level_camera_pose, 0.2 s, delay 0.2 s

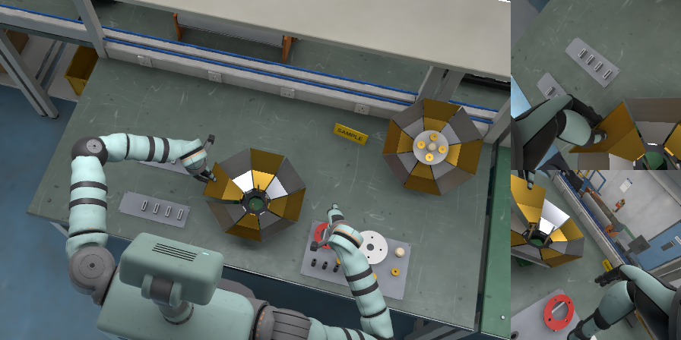R 200 1516 500, 0 100 0, 1 0 100, 81, tips 13 -10 103, 17 85 106, 3 88 105. L -161 1576 678, 62 76 -17, 74 -65 -20, 0, tips 12 -32 104, 20 -43 105, 6 -44 105. Base. Camera 1718, -1 91 41, 100 1 0
R550879375500600500501500600081t500500500i500500500m500500500 L460894420562576483574435480000t500500500i500500500m500500500 B500500500

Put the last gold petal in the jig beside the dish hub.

Ri500503499 L460896420562577484576436487000t501490496i499505498m500502499
